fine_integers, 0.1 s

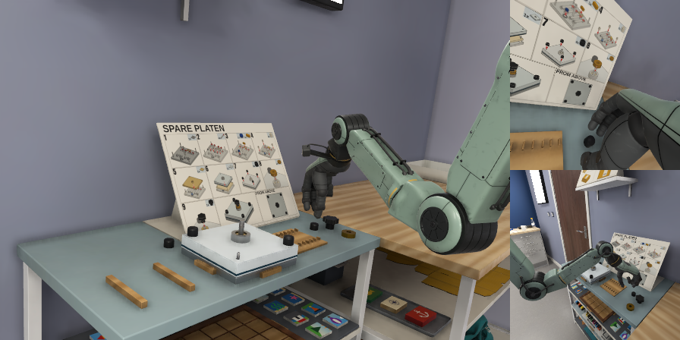R 629 -185 71, 2 -2 -100, 85 -52 3, 38, tips 19 27 149, 31 84 150, 8 85 150, -13 48 79. Base. Camera -92 691 377, 73 -66 -19, -65 -75 9
62924,-18488,7060,27182,15255,140,3836,1936,2732,14872,3094,8449,14980,821,8505,14960,-1325,4814,7940,0,0,0

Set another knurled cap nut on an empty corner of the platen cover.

64405,-21179,5611,26966,15521,245,3851,1905,2709,14889,3084,8398,14977,824,8509,14956,-1323,4813,7950,15,0,-1
